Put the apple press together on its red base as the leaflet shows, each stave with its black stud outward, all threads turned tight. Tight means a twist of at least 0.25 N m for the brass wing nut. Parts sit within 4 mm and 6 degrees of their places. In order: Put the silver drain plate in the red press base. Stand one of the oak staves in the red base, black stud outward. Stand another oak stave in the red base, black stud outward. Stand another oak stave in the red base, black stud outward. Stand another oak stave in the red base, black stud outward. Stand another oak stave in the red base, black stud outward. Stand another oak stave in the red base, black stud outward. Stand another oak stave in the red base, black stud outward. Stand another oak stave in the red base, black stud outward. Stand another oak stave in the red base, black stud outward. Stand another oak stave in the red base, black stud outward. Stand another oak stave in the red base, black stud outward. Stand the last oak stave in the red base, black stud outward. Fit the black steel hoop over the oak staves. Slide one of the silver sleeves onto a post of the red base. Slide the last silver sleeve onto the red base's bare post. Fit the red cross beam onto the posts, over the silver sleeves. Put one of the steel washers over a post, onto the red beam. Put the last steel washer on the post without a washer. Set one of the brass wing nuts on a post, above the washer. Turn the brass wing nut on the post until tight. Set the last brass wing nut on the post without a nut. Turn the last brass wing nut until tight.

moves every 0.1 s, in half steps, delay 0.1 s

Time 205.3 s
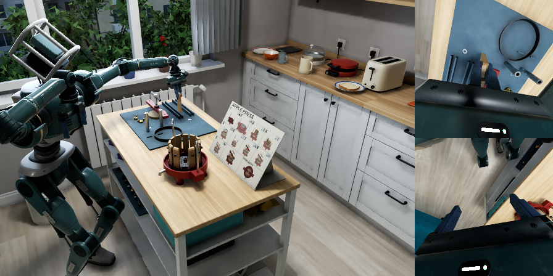C529 R366662554500600500525500597110e341622485 L453700730512598487424501435011e373653730

L513464390498480501500
L512464393498480501500
L511464391498480501500e527476484
L512466393500480500500e532468481
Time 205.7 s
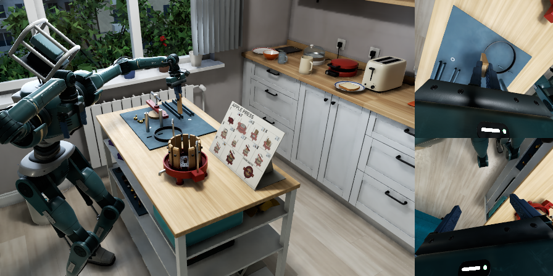C529 R365663555500600500525500597110e341623485 L456692706513598489435500424011e377650728

L514464392500480500500
L514466392498480501500
L514466392498480501500
L514464392500480500500
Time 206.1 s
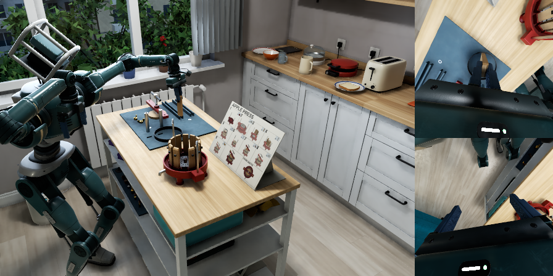C529 R366662555500600500525500597110e341623485 L459684683515598491447500415011e386643722

L512464393500480500500
L512464393498480499500e546456448
L514466392498480499500
L514464392499480498500
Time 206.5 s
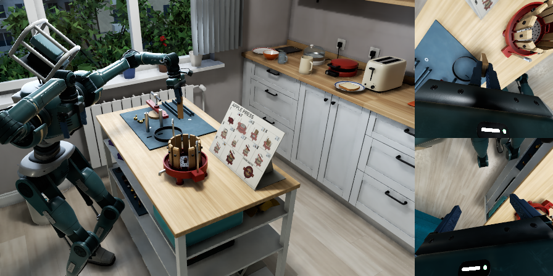C529 R365662555500600500525500597110e341623485 L462677660516598493460500408011e396634711

L514466392500480500500
L514464392500480500500
L514464394500480500500
L512464393499480498500
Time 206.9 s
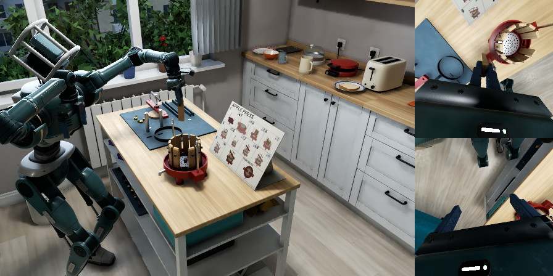C529 R366662555500600500525500597110e341623485 L465669637517598496474500403011e405627693

L512466393499480498500e527466403
L514466392500480500500e520468395
L514466392500480500500
L514470392499482498500
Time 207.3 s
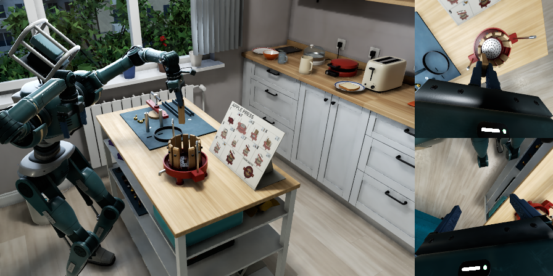C529 R365662554500600500525500597110e341622485 L468662615517598498489500401011e410621671

L515478390499482498500
L515494392499482498500
L510526410499488498500
L507560436
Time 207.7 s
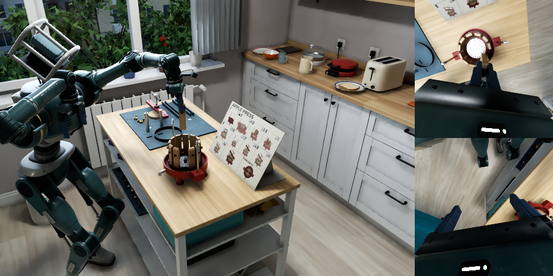C529 R365663554500600500525500597110e341622485 L471661592518598501501500400011e411622646

L505588467498500501500
L503606489
L502614499
L499612502
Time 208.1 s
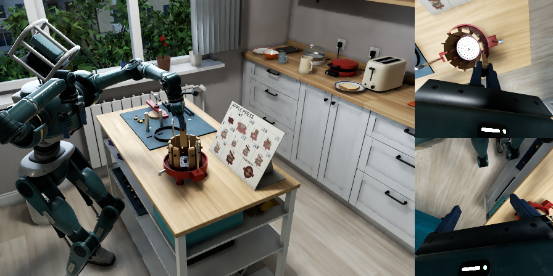C529 R366662555500600500525500597110e341623485 L472682588518598500501500400011e415631646

L498602501
L498586501
L500560500
L500536500
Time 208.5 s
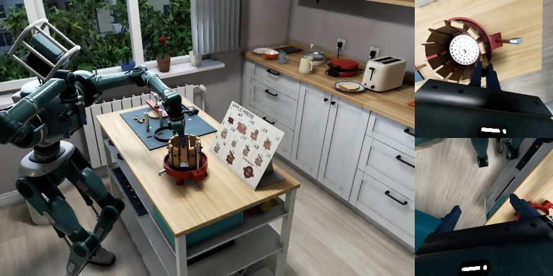C529 R366662554500600500525500597110e341623485 L472700588518598500501500400011e417639648

L500516500
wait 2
L500500500
hold
L500504500
L500510500498500501500
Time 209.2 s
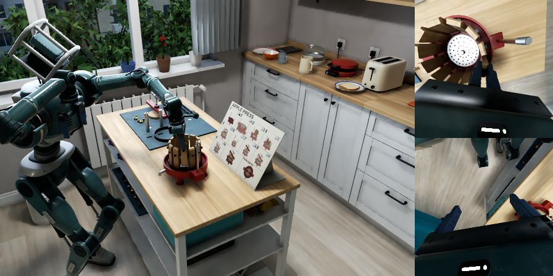C529 R365662554500600500525500597110e341623485 L472703588518598500501500400011e418640648

L500514500
L500516500
L498520501
L498524501
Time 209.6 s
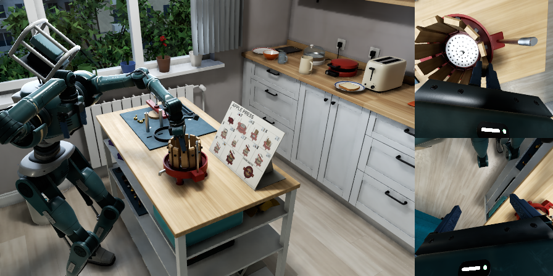C529 R365662555500600500525500597110e341623485 L472706588518598499501499400011e418642648

L500524500
L500518500
L500512500
hold
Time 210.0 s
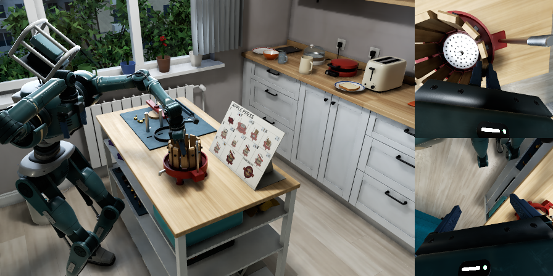C529 R366662554500600500525500597110e341623485 L472710588518598500501499400011e418644648

hold
hold
L500500500500500500514
hold
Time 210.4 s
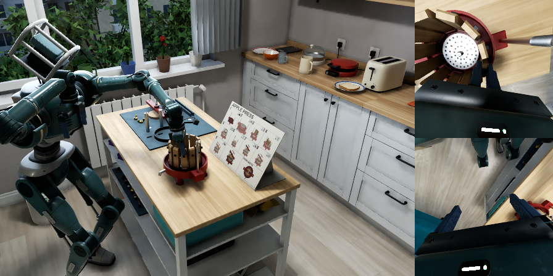C529 R365662554500600500525500597110e341623485 L472711588518598500501499400011e418644648

hold
hold
hold
hold
L500480500e497482497
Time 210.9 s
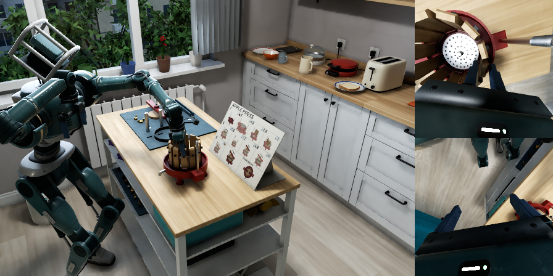C529 R365662554500600500525500597110e341623485 L472711588518598500501499400025e418644648

L501458502
L501434510
L502426529
L503440562
